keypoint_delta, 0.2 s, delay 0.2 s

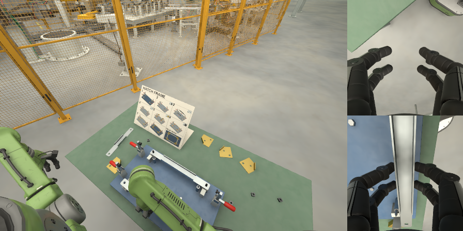R -98 710 170, 0 100 -1, -55 -1 -84, 26, tips 19 -22 146, 18 21 145, -18 21 145, -18 -22 145. L -529 613 256, 1 100 0, 35 0 -94, 45, tips 18 31 146, 18 -30 146, -18 -31 146, -18 31 146. Base. Camera 1673, 0 70 71, 100 0 0

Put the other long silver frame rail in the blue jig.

R500515500492499489508499513t500515495i500478491m500479492r500522492 L500500500502500496499500504t500500500i500500500m500500500r500500500 B500500500
